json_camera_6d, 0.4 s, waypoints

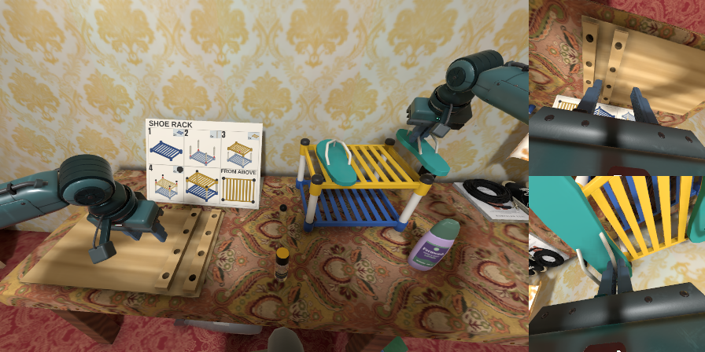R 415 -105 586, 13 43 89, -96 -18 22, 5. L -260 135 485, 2 62 79, -100 -4 6, 50. Base. Camera 562, 0 -80 -60
{"right": {"position": [0.415, -0.105, 0.586], "rotation": [-0.253, 0.885, -0.391, -0.959, -0.176, 0.222], "gripper": 0.005}, "left": {"position": [-0.260, 0.135, 0.485], "rotation": [-0.069, 0.787, -0.613, -0.997, -0.043, 0.057], "gripper": 0.050}, "base": [0.000, 0.000, 0.000]}

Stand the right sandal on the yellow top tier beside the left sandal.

{"right": {"position": [0.337, -0.121, 0.626], "rotation": [-0.247, 0.886, -0.392, -0.961, -0.172, 0.216], "gripper": 0.000}, "left": {"position": [-0.260, 0.135, 0.485], "rotation": [-0.069, 0.787, -0.613, -0.997, -0.042, 0.058], "gripper": 0.050}, "base": [0.000, 0.000, 0.000]}
